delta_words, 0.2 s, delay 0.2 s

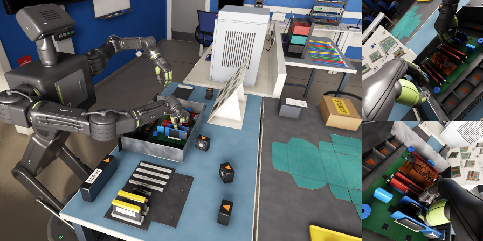R 0 682 960, 2 100 3, 33 -4 94, 3, tips 14 38 124, 24 55 125, 6 56 124, -10 43 56, -22 42 51. L -81 553 1194, 1 100 0, -84 1 54, 13, tips 15 -33 125, 24 -61 125, 7 -61 125, -10 -40 66, -22 -39 60. Base. Camera 745, 2 56 83, 100 -3 0

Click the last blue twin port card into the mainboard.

R left 4 down 19 near 2 tipnear 1 close 3t511551463i493471483m498475484r500500500l500500500 L right 0t500500500i500500500r500500499l500500500 B500500500
